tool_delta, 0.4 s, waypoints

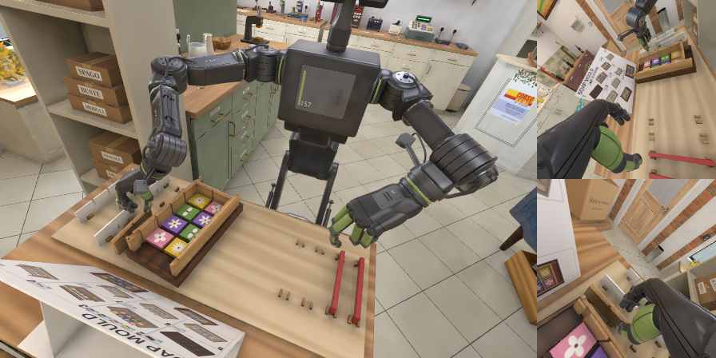R -294 535 480, 0 100 1, -99 0 12, 22, tips 15 29 124, 24 65 125, 6 65 125, -10 40 66, -21 40 59. L 212 396 319, 0 100 0, 99 0 17, 60, tips 15 -9 125, 24 -84 125, 6 -84 126, -10 -40 66, -21 -39 59. Base. Camera 647, 6 64 77, 99 -10 0

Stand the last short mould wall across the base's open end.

R521524521500501525501t500501500i500501500m500500500r500500500l500500499 L500500500500500500501t500500500i500500500m500500500r500500500l500500500 B500500500
